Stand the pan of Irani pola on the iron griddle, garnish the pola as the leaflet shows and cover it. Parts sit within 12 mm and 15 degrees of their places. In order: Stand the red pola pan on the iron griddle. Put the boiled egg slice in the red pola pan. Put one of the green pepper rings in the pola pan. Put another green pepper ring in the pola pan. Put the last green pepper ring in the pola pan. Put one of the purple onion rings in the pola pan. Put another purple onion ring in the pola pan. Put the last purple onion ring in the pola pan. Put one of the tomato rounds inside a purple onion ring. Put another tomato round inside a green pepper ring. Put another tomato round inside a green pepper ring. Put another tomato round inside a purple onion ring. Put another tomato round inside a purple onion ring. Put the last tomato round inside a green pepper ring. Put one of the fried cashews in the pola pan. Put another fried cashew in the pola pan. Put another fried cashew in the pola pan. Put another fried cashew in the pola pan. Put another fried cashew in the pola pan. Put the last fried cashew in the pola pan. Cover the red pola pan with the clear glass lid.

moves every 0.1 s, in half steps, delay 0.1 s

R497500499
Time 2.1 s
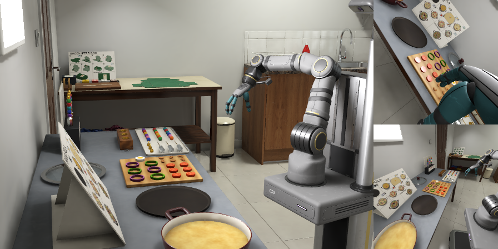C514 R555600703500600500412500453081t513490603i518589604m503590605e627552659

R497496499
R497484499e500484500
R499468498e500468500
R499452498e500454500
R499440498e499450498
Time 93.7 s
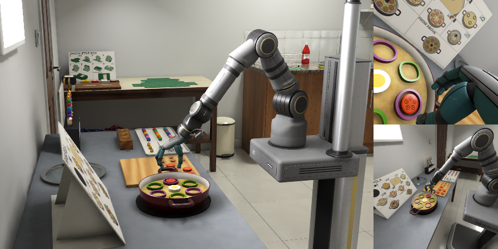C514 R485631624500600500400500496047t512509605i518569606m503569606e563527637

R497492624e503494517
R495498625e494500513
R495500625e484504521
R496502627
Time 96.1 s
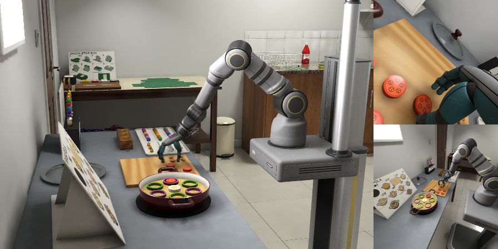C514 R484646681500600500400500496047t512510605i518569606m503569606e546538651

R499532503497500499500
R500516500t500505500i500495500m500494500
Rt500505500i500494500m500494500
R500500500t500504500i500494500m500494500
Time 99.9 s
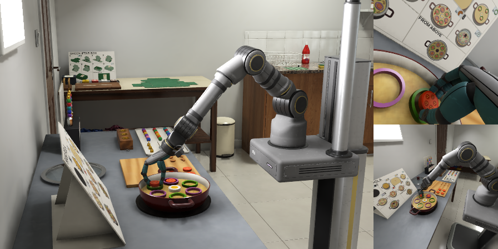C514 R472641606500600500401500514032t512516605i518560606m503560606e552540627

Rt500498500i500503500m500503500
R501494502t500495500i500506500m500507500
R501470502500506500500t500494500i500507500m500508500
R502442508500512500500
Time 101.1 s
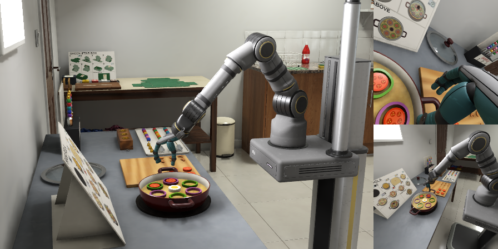C514 R483629630499600499416500554047t512509605i518569606m503569606e563528634

R541500596501544497500e510484522
R541500596500542500500
R540502595502542499500
R541506592502542499500
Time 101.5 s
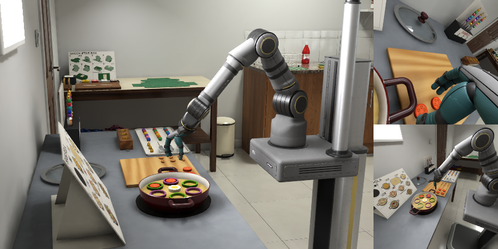C514 R490629647499600499434500575047t512509605i518569606m503569606e565526637

R538516591502544499500
R538528587500544500500
R532550576500544500500
R526566561500542500500
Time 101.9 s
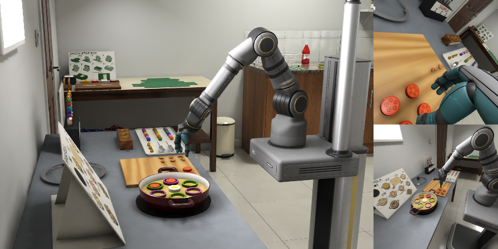C514 R497633663499600500456500590047t512509605i518569606m503569606e562527638

R516572537502536499500
R509564520502530499500
R502540508500518500500
hold
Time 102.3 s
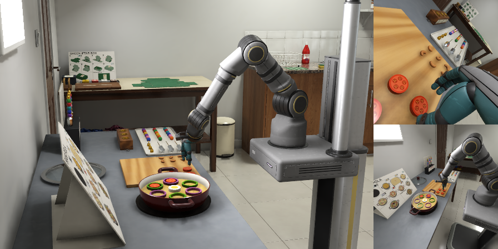C514 R500644670500600500475500597047t512509605i518569606m503569606e555533635

R500504500
hold
R500500500
R500502500t501503500i500497500m500496500
R500516500t501505500i500495500m500494500
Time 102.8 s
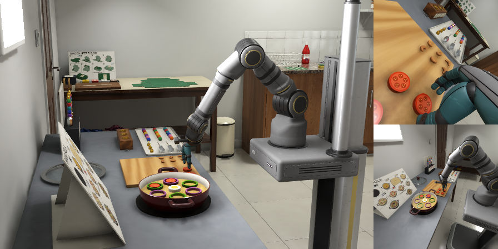C514 R501646670499600500479500598047t512509605i518569606m503569606e553535635

R500530500501500497500
R498526501t500504500i500495500m500494500
R498514501t500504500i500494500m500494500
Rt500505500i500494500m500494500
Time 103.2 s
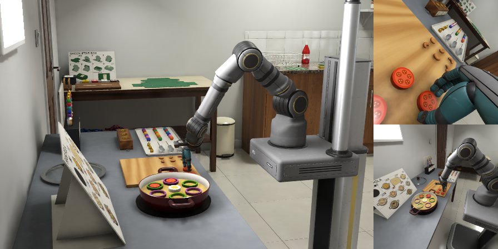C514 R500650670501600500479500598036t513514605i518563606m503562606e550538633

Rt500505500i500494500m500494500
Rt500501499i500498499m500498499
Rt500505499i500496499m500498499
Rt500510498i499494498m500497498
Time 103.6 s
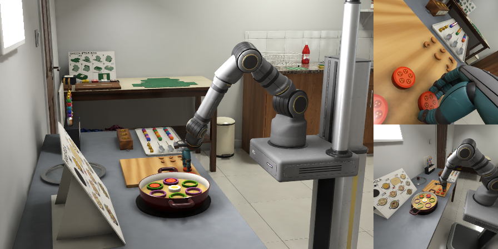C514 R501650670501600500479500598031t513515605i518559605m503558606e550538633

Rt501514498i499493499
Rt501513498
R500494500500498500500i500492498m500496499
R499466498500490500500
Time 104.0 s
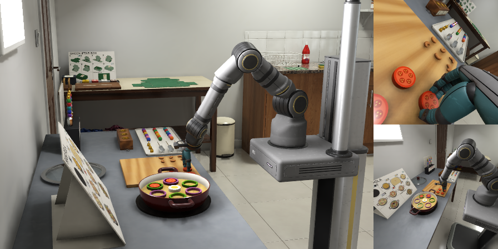C514 R501650670501600500479500598029t513517605i518559606m503558605e550538633

R499432494500480500500
R499406478500470500500
R501402458500462500500
R502420427500456500500
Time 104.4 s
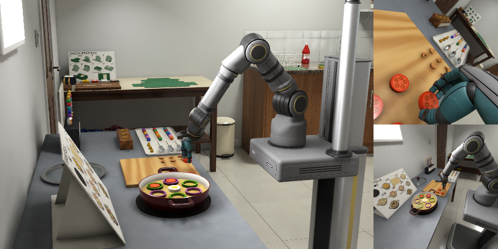C514 R500638667500600500466500594029t513517605i518558605m503558605e557531636

R504446406500454500500
R504472390500454500500
R503488383500456500500
R503496381500456500500
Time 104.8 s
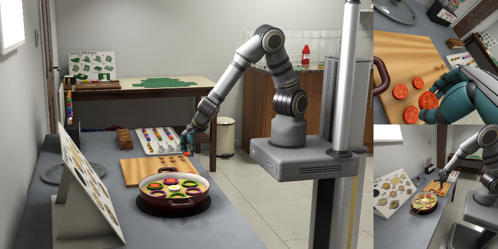C514 R501629647500600501438499578029t513517605i518558605m503558605e571523637

R502500379499454498500
R502502379499454498500
R502508382499454498500
R502522391498456501500
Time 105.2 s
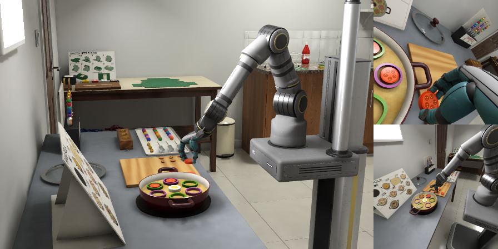C514 R502629625500600501418500557029t513517605i518558605m503558605e572524633

R503538404498458501500e485522465
R502554439498470501500
R500558472499482498500
R500542496
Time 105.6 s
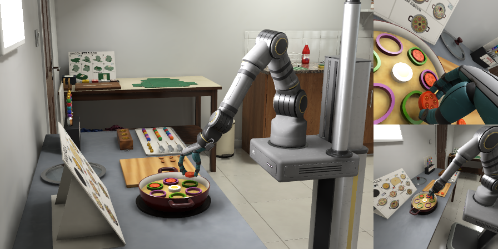C514 R502638612500600501408500539029t513517605i518558605m503558605e569528626

hold
R499504503498500501500
hold
hold
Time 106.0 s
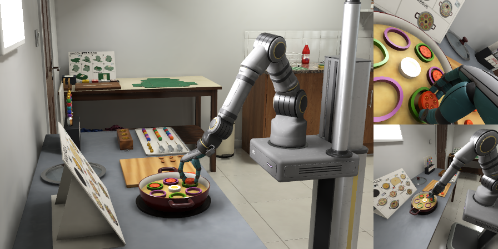C514 R502640612500600500408500538029t513517605i518558605m503558605e568529625

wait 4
R499498503
hold
hold
hold
R498502501t501509498i499494499m500497499
R498504501t500503500i500498500m500499500
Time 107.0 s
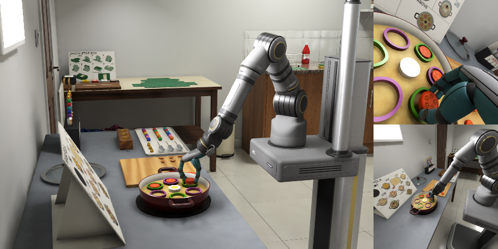C514 R502640612500600500408500538029t513517605i518558605m503558605e568529625

Rt500499500i500501500m500501500
Rt500499500i500501500m500502500
Rt500499500i500502500m500502500
R498494501t500498500i500502500m500503500
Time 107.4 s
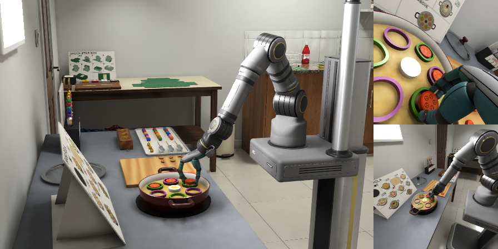C514 R502641612500600500408500538033t513515605i518560606m503559605e568530624

R499468503t500495500i500506500m500507500
R499440510t500493500i500508500m500509500
R497434543t500496500
R494450582
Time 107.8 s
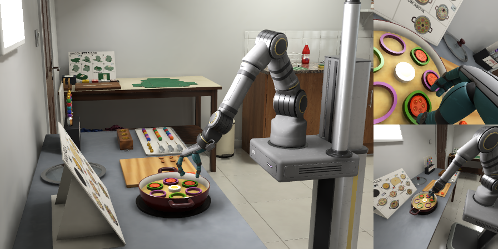C514 R502633615500600500408500538046t512509605i518567606m503568606e571525630

R493472610
R498488621
R502498625
R504500624
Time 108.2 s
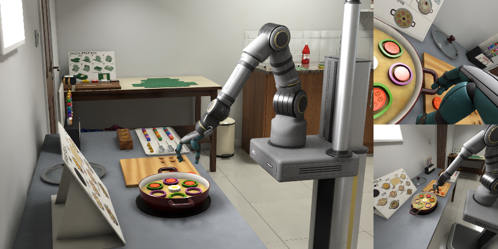C514 R501629635500600500408500538047t512509605i518569606m503569606e574521639

R491500622
R472502617
R445506605
R429516589
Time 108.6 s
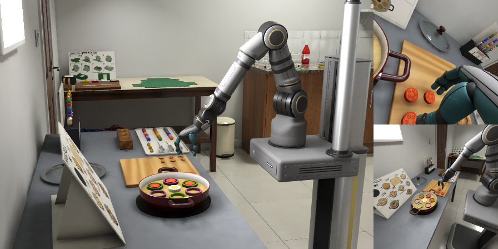C514 R499629654500600500408500538047t512509605i518569606m503569606e573520643

R436538566
R454560545
R466570526
R479566512
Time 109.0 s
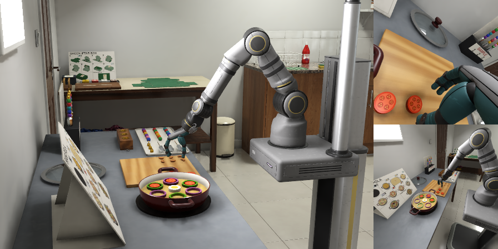C514 R488639667501600501408501538047t512509605i518569606m503569606e557528652

R488554502
R497532499
R499512498
hold
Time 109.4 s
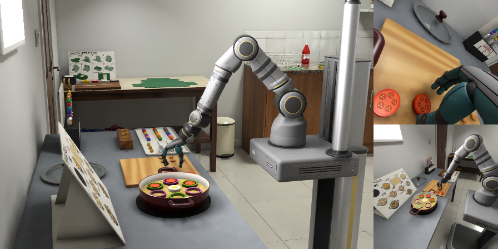C514 R487646667500600500408500538047t512509605i518569606m503569606e552532656

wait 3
R500500500
hold
hold
R502518499498502501500t500505500i500496500m501495500e489512518
R502532499t500506500i500495500e481520531
R500530500i500495500m500495500
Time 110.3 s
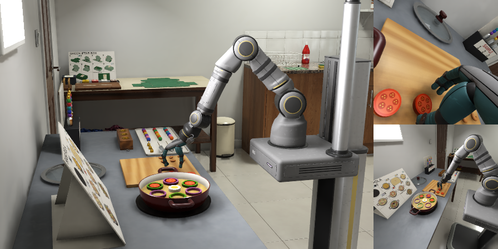C514 R487648667500600500408500539044t512511605i518567606m503567606e550533659

Rt500505500i500494500m500494500
Rt500505500i500494500m500495500
Ri500494500m500494500
Rt500502500m500494500
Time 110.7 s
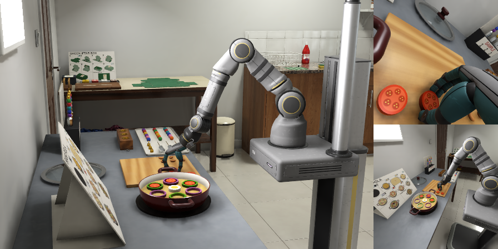C514 R487651666500600500408500539033t513516605i518561606m504561606e549535660

Rt500502499i500498499m500499499
Rt501507499i500496499m500499499
R500496500t501512498i500494499m500499499
R499468498500496500500t501514497i499492498m500497499e522480502
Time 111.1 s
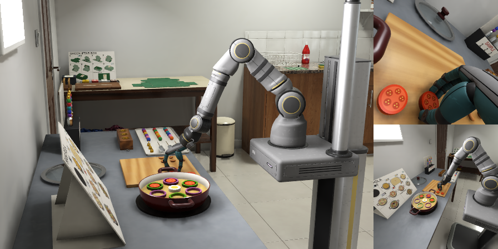C514 R487650667500600500408500539030t513517605i518559606m503559605e549535660

R499436494500492500500e543462494
R496410481500488500500i499491498m500495499e559450471
R494404462500484500500e565452445
R490418430500480500500e555464427
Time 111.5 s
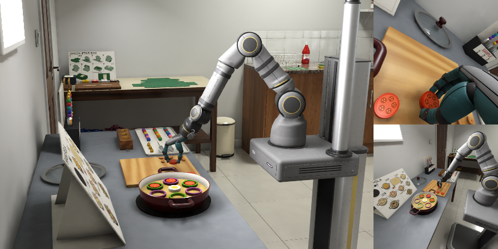C514 R486637664500600500406500533029t513518604i518559605m503559605e559527656

R485440405500480500500
R483468390500480500500
R482486384500480500500
R484498383499480498500
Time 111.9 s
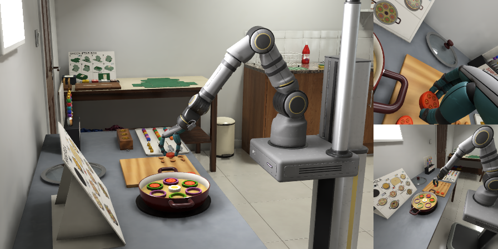C514 R484629645499600500402499521029t513518604i518559605m503559605e563525646

R483500381499480498500
R483500381500482500500
R485500380500482500500
R483498381498482501500
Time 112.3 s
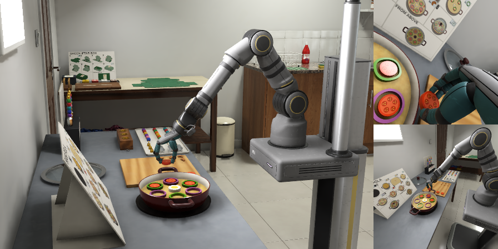C514 R481629623500600500400500509029t513518604i518559605m503559605e560527642

R483498381498480501500
R484502383498480501500
R485506384500480500500
R485524396500480500500
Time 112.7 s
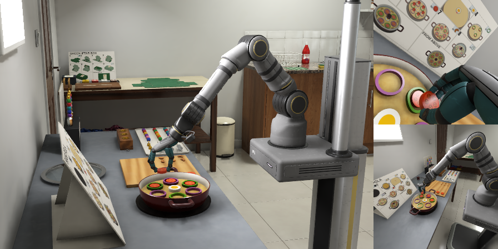C514 R478630601500600500400500497029t513518604i518559605m503559605e555532637

R486542411498482501500
R492554445498488501500
R496554477498494501500
R498536497
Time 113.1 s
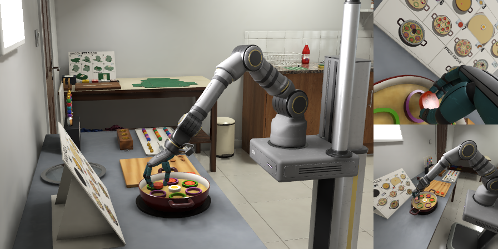C514 R476638589500600500401500488029t513518604i518559605m503559605e550540630

hold
hold
R499498503
hold
hold
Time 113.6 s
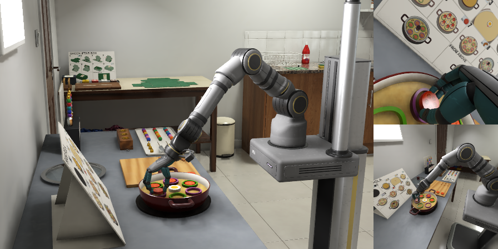C514 R476640589500600500401500488029t513518604i518559605m503559605e550541629

Rt500512498
hold
R499498503
hold
hold
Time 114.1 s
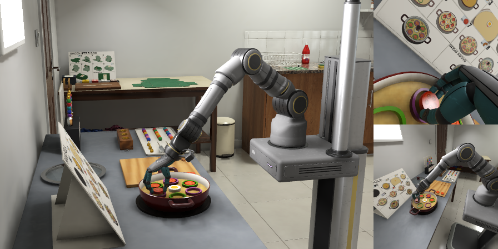C514 R476640589500600499401500488029t512517605i518558605m503559605e550541629

R499500503
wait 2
R501500502t500506499i500496499m500498499
R501502502t501500500i500499500m500499500
Rt500499500i500501500m500501500
R499502503t500499500i500502500m500502500
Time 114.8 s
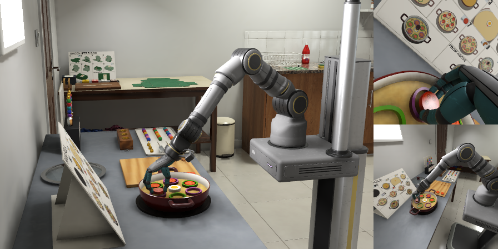C514 R476641589500600500401500488031t512515605i518559606m503559605e550541629

Rt500499500i500503500m500503500
R499494503t500498500i500503500m500503500
R499468503500496500500t500492500i500509500m500509500
R503440510500492500500t500494500
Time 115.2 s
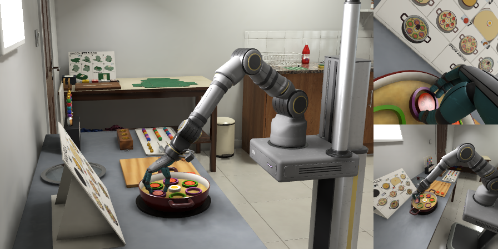C514 R476639590500600500401500487038t512513605i518564606m503563606e550541630

R516436539500482500500t501496500i500506500
R531448574500474500500
R541470601500470500500
R546486609499468498500
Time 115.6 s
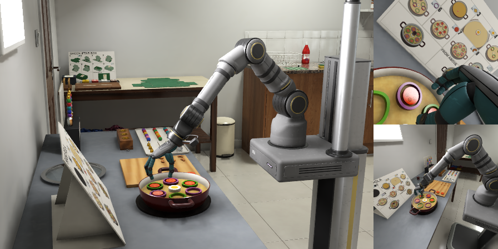C514 R480629600499600500403499474048t513509605i518569606m503570606e556531640

R548498608501470497500
R546502605501470497500
R543504600502472499500
R539504593500472500500
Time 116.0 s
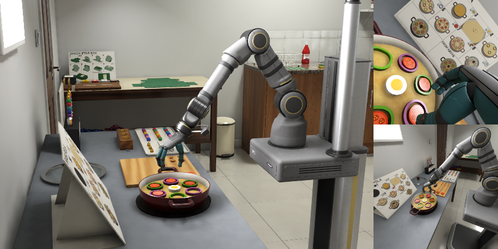C514 R489629619500600500410500456048t513509605i518569606m503570606e560526657

R538504591499474498500e520522652
R540502595499472498500e533542672
R541502601499470498500
R541510605498468501500
